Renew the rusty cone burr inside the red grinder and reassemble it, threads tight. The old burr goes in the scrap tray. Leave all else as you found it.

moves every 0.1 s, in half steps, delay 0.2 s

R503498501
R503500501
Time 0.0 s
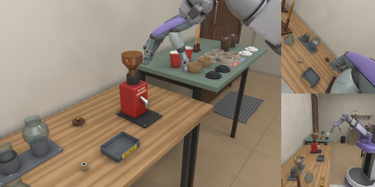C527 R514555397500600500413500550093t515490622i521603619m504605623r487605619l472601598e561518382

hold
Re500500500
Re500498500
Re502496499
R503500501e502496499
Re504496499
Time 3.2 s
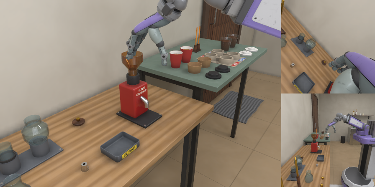C527 R498555414500600500413500549093t515490622i521603619m504605623r487605619l472601598e548513398

B516495500
hold
hold
hold
hold
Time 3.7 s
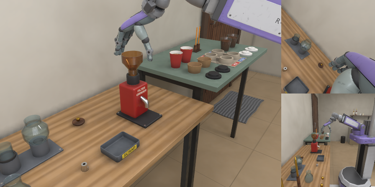C527 R493555420500600500413500549093t515490622i521603619m504605623r487605619l472601598e542513405

hold
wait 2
Ri500501500
Rt500495499i500507497m500503498r500501500
Rt499485496i500516491m500512494r500507496l500503498
Rt499479489i500520486m500520487r500513492l499510493
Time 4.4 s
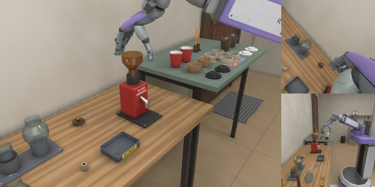C527 R492555420500600500413500549093t515489622i521606618m504606622r487606619l472601598e542513405

Rt499479486i500518486m500519486r500521485l498516486
Rt498484487i500512488m500512489r500519484l497516484
Rt501492492i500506493m500508492l498510489
Rt502497495r500505494l499505494
Rt502499498l499504495
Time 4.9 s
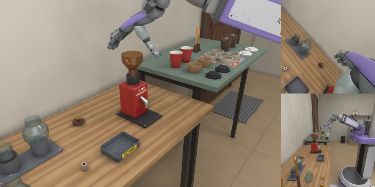C527 R492555420500600500413500549093t513464607i521630600m504630605r487631602l469620582e542513405

R503498508t500502500i500495504m500496503r500496504l501497503
R502498523500502500500t500506504i500492507m500492507r500492508l503494508
R502498546500504500500t500509506i500489509m500490509r500489509l503492510
R503498573500510500500t500509508i500489509m500490509r500489508l502493508
R502498593500514500500t500511508i500489508m500489508r500492506l501496504
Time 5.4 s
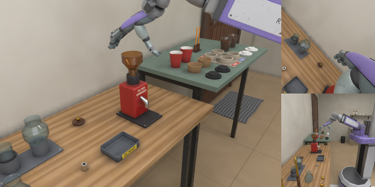C527 R492555424500600500414500550093t515468609i521623606m504624610r487624607l471617586e541513408

R502498606501518502500t500510506i500495504m500495504l500495504
R503498607501518502500t500508504i500496503m500495503r500496503l500496504
R503500607500518500500t500508505i500496502m500497501r500496502
R502502610502518499500t500492496i500498501m500499500r500499501l500499501
R502504610502520499500t500494496m500499501r500499501
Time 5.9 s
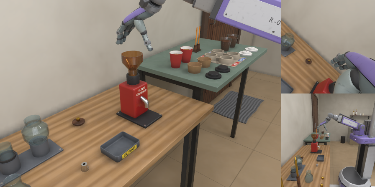C527 R493555449500600499422500562093t515483619i521612614m504613618r487614614l471609593e539513426

R503506607503520501500t500499498
R503506607501520502500
R503508607500518500500t500504502
R503510603502518499500t500522506i500489504m500493502
R501510591502516499500t500502501i500501500m500500499
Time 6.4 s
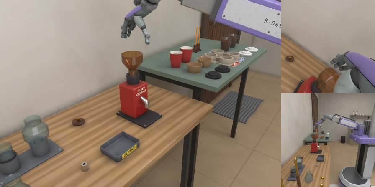C527 R493557477500600499433501574093t515481617i521611615m504613619r488613615l471609593e535513446

R502508570i500503499m500502499
R502506546503504501500
R504502522503502501500t500496498
R503500508
hold
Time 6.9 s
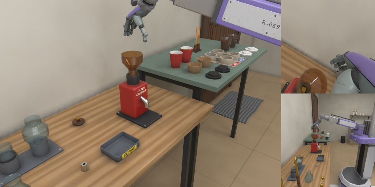C527 R493559492500600500439500579093t515483618i521611615m504613618r488613615l471609593e533515458

hold
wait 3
R504496499
hold
hold
hold
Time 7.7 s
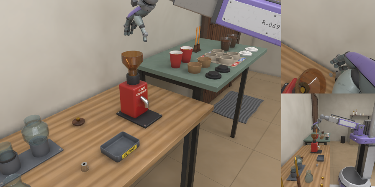C527 R493559492500600500439500579093t515483618i521611615m504613618r488613615l471609593e533515458

R495514504
R488536509
R479562514
R475576518
R479576514
R488564509500500500500
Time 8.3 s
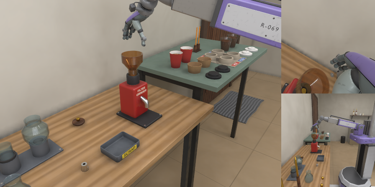C527 R490568494500600500439500579093t515483618i521611615m504613618r488613615l471609593e529524460

R497548503
R503532501t500501501i500497502m500499501r500497502l500499501
R504516499t500505503i500493504m500495503r500493504l500496503
Rt500508504i500491504m500492504r500490504l500493505
Rt500510503i500493503m500490503l500492505
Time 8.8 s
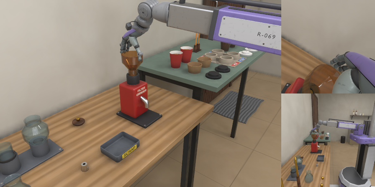C527 R487581496500600500439500579093t515483618i521610616m504612619r488612616l471608594e528534461

Rt500508502i500495502m500490502r500495501
Ri500499500m500497500r500496500
Rt500494498i500502499m500497500r500496500
Rt500499500i500498501m500499500r500496500l500498501
Rt500508502i500494502m500497501l501497502
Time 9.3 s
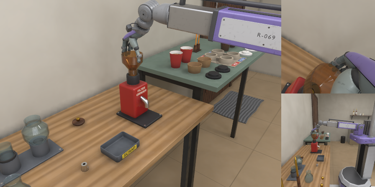C527 R487582496500600500439500579093t515492622i521603619m504600623r488600620l471599600e528534461

Rt500518503i500490503m500495501r500500499
Rt500518502i500491502m500495500r500499500l500498501
R503500501500498500500t501520503i499489503m500494500r500498500l500498501
Ri499488503m500494500r500496500l500497501
hold
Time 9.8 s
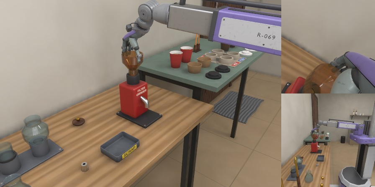C527 R487582496500600500439500579091t515493622i522601620m504597623r488597620l472596601e528534461

hold
R502500499
R502492499
R502480499
R505462502500502500500
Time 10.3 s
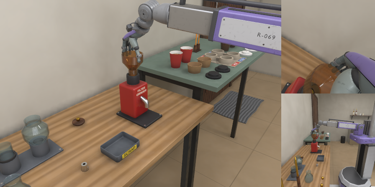C527 R487581496500600500438500579091t515492622i521600620m504596623r488593619l472593602e528533462

R513450506500504500500
R530454519500510500500
R555472533500514500500i499491502
R575496547500520500500
R589518557500524500500
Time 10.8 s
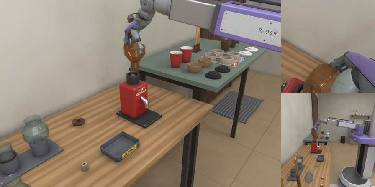C527 R493572499500600500443500582091t515492622i521600620m504596623r488593619l472593602e531526464

R589542557500528500500
R583562553500528500500
R569582543500528500500
R553596534500528500500
R536606523501528497500
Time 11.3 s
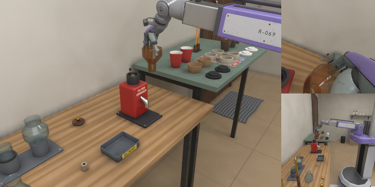C527 R513585513499600499463500593091t515492622i521600620m504596623r488593619l472593602e545536471

R524612515501528497500
R515616507502528499500
R507616502500528500500
R503606501500524500500
R502590499500516500500
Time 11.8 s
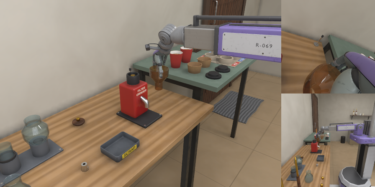C527 R519613516500600500487500599091t515492622i521600620m504596623r488593619l472593602e544560472

R502566499502508499500
R501544497
R502526499
R502512499t500519502
hold
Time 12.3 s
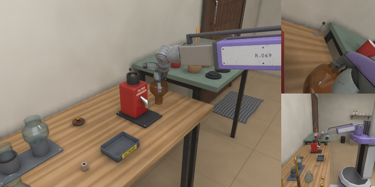C527 R519629516500600500494500600091t515492622i521600620m504596623r488593619l472593602e542574472

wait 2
R500498500
R500502500
R502506499
R502508499
R502508499
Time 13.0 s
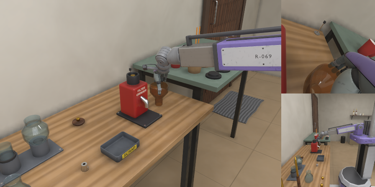C527 R518630516500600500494500600091t514492622i521600620m504596623r488593619l472593602e541575472

R500508500
R502498499
hold
hold
hold
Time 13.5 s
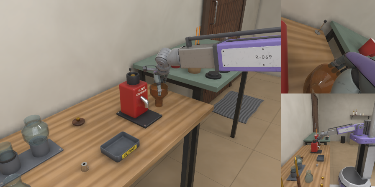C527 R519632516500600500494500600091t514492622i521600620m504596623r488593619l472593602e542575472

hold
Rt502519502
Rt502517502i499492502
Rt501508501i500496501m500498500
Rt499500500i500501500m500501500
R502498499498498501500t499500500r500501500l500501500
Rt499500500m500501500l500502499
R502498499500500500500t500499499i500501500m500501500r500502500l500502499
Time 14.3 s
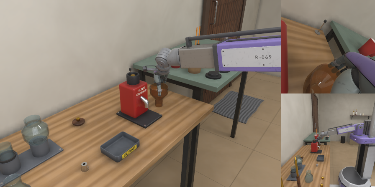C527 R519632516500600500494500600093t514490622i521601620m504596623r488593619l472593602e542575472

R500498500t500498499m500502500r500503500l500502499
Rt500494496i500506497m500507500r500506500l500507496
Rt498491496i500509495m500513497r500512498l500512492
R502498499t499493497i500507496m500513496r500513497l500511493
R502494499t501497498m500508496r500511496l500507495
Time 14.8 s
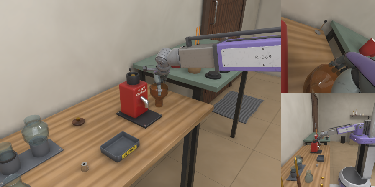C527 R518632516500600500494500600093t514486619i521606618m504602623r488599619l472600599e541575472

R502480499t502500500l500504497
R502464499t501502501l500501499
R500446500500506500500
R499432498500514500500t500502501i500497502m500498502r500499501l500498501
R497424497500526500500t500505503i500495503m500495503r500496502l500495504
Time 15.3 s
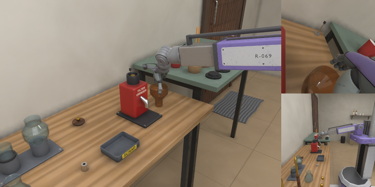C527 R519627516500600500494500600093t515482618i521611615m504612619r488612615l472609593e541570472

R494424494500534500500t500504501i500498500m500499500r500496503
R488426491500540500500t501500500i500499500m500499500r500499501l500499501
R483428489500540500500t500501501i500499501m500499501r500499501l500499501
R477430485500540500500t500501500i500499500m500499500
R472436481500540500500t500501500i500499500
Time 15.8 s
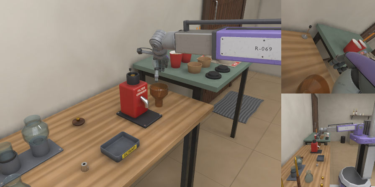C527 R516609515500600500520500598093t515485619i521607617m504610620r488609618l472605596e532555470

R466440476500540500500t500502500i500498500m500499500
R460446472500540500500t500508502i500495502m500497501
R454454468499540498500t500516504i500492503m500495502
R448464463499540498500t501517503i500492503m500495501
R444472463500540500500t500492499i500505499m500503500
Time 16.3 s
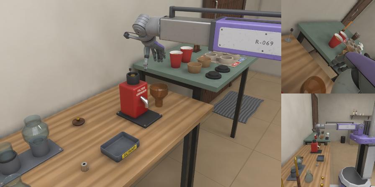C527 R508593509499600500553500585093t515492621i521603618m504607621r488608618l472604597e515543468

R443478461498540501500t500487498m500504500
R441484460498540501500
R446492462498534501500
R457502471500524500500
R475508484500512500500
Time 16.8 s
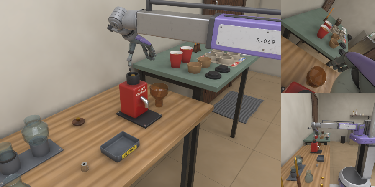C527 R493588499500600500579500561093t515489621i521606618m504608622r488608618l472604597e494538466

R491508493
hold
hold
R502498499
hold
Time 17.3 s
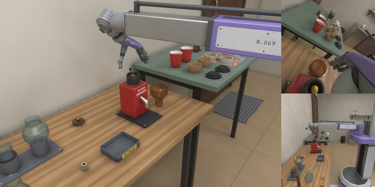C527 R489589496500600500584500555093t515488621i521606618m504608622r488608618l472604597e489540465

hold
Ri501499500m501499500r499493502l500498501
Rt500501501i502498501r500460500l501479507
Rt500502501i502498501m502498501r502433480l505451502
Rm502498501r504439464l509437479
Rr503466466l508455472
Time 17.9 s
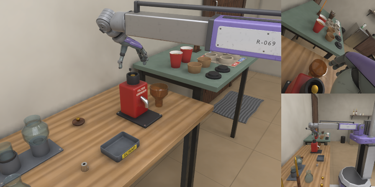C527 R488589496500600500584500555093t515489622i523604619m505607622r488566618l473579604e489540465

Rr501489477l505479474
Rr501498491l502495491
Rt500501500i500499500m500499500r500499494l502498493
R504512499t500504500i500496501m500496500
R504534499t500507500i500493502m500492500
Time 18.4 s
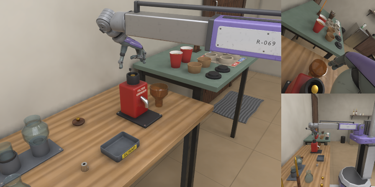C527 R488589496500600500584500555093t515490622i523603619m506605623r491532580l481533574e489540465

R504554499t500510500i500492503m500490500
R502562499t500510500i500493502m500489500
R502556499t500504500i500493502m500495500
R502544499t500504500i500498501m500495500
R502526499t500506500i500496501m500494500
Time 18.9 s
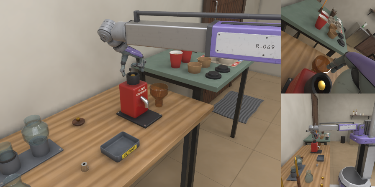C527 R488602496500600500584500555075t515502622i523593622m506592623r491532578l481532571e489551465

Rt500509500i500494501m500491500
Rt500510500i500491501m500490500
Rt500508500i500490500m500495500
Rt500506500i500503500m500500499
Rt500499500i500503500m500497500r500500499
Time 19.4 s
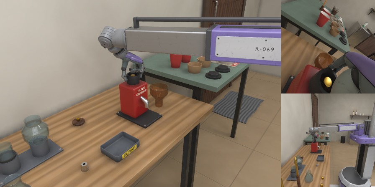C527 R488605496500600500584500555056t515512622i524584623m506583623r491532578l481532571e489554465

Rt500507499i500498500m500492499r501499496l501499497
Rt501514497i499491500m500488498l502499496
Rt501515498r500499496
Rt501518497i500491500m500485498r500499496l502500496
Ri500492500r500499496l502500496
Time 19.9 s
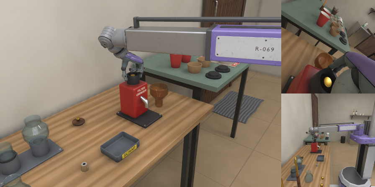C527 R488605496500600500584500555054t516513622i523583623m506582623r492531575l482531567e489554465

Rt501519496m500486497r500499496l501499496
Rr500499496l501499496
R502498499500486500500t501525494i499490499m499483495r500499496l500499496
R502498499500444500500t502534490i499484499m499478494r500499496
R502498499500404500500t502535490r500499496l500500498
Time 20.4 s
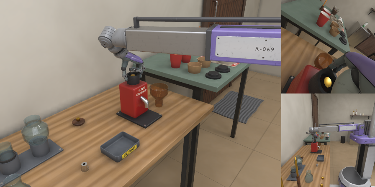C527 R488605496500600500582500557053t516513622i524582623m506581623r492529569l483530560e490554465

R504496499500384500500t502536489i499483498m500476493r500500496l501501498
R502496499500380500500
R502498499501380502500
R503498497501380502500r500500497
R503498497501380502500
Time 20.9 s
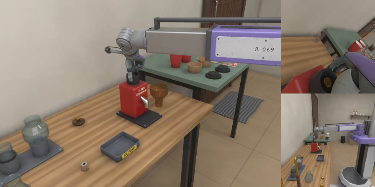C527 R488605496501600499503501600052t515514622i524581623m506581623r492529565l484531557e513553456

R503498497501380502500
R504498499499382503500
R504498499499380503500
R504498499499380503500
R504498499499380503500
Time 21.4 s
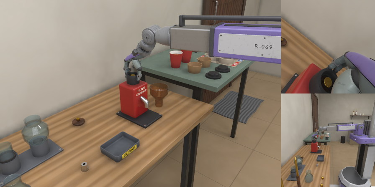C527 R489605496502600500416502554052t515514622i524581623m506581623r492528564l484531556e532553468

R502498499497378503500
R502498499496380501500
R501496497498380501500
R503496497498378501500
R504498499498380501500
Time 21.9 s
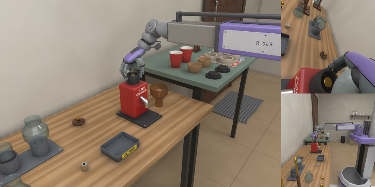C527 R488605496501600501411501455052t515514622i524581623m506581623r492528564l484531556e529553493

R502498499497380499500t502524494i499489499m500483496r500500499
R502498499497380499500t501506499i500498500m500496499r500500499
R501496497497394499500t501500500i500501500m500501500r499500500l499500500
R502496499497436499500t501500500r499500500l499500500
R501498497499490498500t500500499i500501500m500501500r500500499l501500500
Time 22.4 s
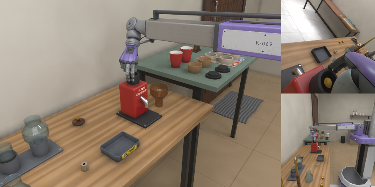C527 R488605496499600500492500400055t515512622i524582623m506582623r492528564l483531556e506553506

R504500499502552499500t499500500m500501500r501500500l501500500
R504498499502596499500t499498500i500504500m500504500
R504496499500616500500t500494500i500506500m500506500r500500503l500500502
R502498499499622503500t500496500r499502509l500500508
R502498499501622502500i499502501m500501500l500499509
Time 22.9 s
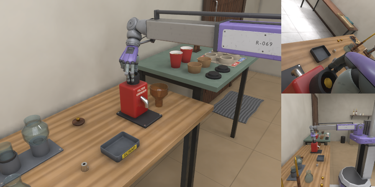C527 R489605496501600501451501413063t514508622i524586623m506586623r493528565l483531556e516553503

R502498499501622502500t501501500r499502508l499501510
R502496499501622502500
R502498499501622502500i500499500r499501503
R502498499503622501500l500501502
R502498499503622501500r500500501l500501502
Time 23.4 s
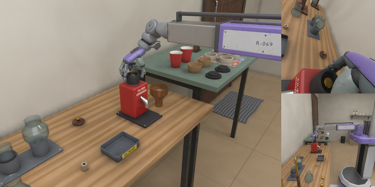C527 R489605496502600499400502498065t515507622i523588623m506588623r491531577l482531568e533553483

R502496499503620503500l500501502
R502496499505622502500
R500496500504620501500
R498496501504620501500
R500496500504622499500
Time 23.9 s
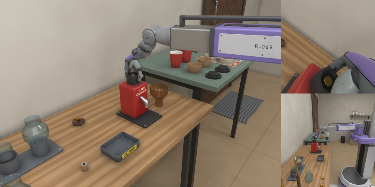C527 R489605496501600498447502585065t515507622i524588623m506588623r491531578l482532570e527553460

R500496500502622499500
R501496502502622499500
R501496502502620499500
R500498500501622497500
R500498500501620497500t500502500i500497500m501498500
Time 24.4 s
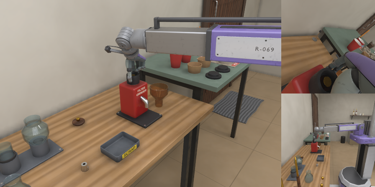C527 R489605496499600499547501588065t515508622i524588623m506588623r491531578l482532570e502553458

R503498501501620497500t500506500i500494500m501494500
R503496501499608498500t500509500i500491500m500491500
R503496501499566498500t499509500i500501500m500495500
Rt500499499i500499500m500499499
R503496501500506500500t502513498i499491500m500492498r500499497l501500499
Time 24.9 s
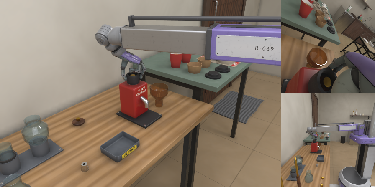C527 R488605496500600500598500519055t514512623i524583623m506582623r491531578l482532570e484553474

Rt503527494i498483499m499485497r500499496l501499496
Rt504535490i498480498m499482495r500499496l502499496
Rr500499496l502499496
Rt504536489i498479497m500481495r500499496l502500496
R503498501500486500500t503532491i498481498m501483496r500499496l501499496
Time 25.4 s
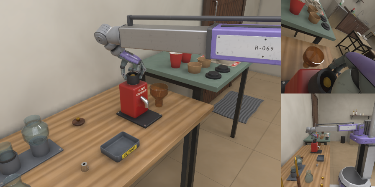C527 R488605496500600500599500517052t515513622i524581623m505580622r492530574l483531565e484553474

R503498501500444500500t503528493i498484499m501485497r500499496l501499496
R502498499500404500500t503525494i499486499m501487498r500499496l500499496
R502498499500384500500t503523495i499486499m500487498r500499496
R502498499503382501500t502522495i499487499m500488497r500499496
R500498500503380501500t502521495m500489497r500500496l500501499
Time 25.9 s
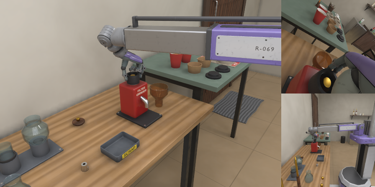C527 R489605496500600499575501566052t515513622i524581623m506580623r492528569l483530559e492553463

R502498499501380502500t502520496i498488499
R502498499501380502500t502519496m501489498r500500497l501501499
R501498497501382502500r500500497
R501498497501380502500t501518496
R501498497499380503500t501518497r500501498
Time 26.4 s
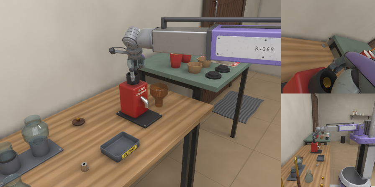C527 R489605496501600499482501598053t515514622i524582623m506581623r492528565l484531557e518553456

R501498497499380503500t501517497l500500501
R501498497499380503500t502517497
R501498497497380503500
R503498497497382503500
R503498497496380501500
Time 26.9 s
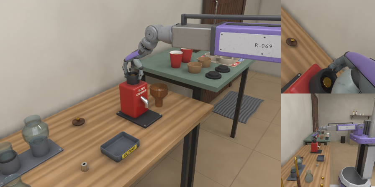C527 R488605496502600501406501535053t514514622i524582623m506581623r492529564l483531556e534553473

R503498497496380501500
R503498497496380499500
R503498497496380499500
R503498497497378499500
R504498499497380499500t503512499i499493500m500493499
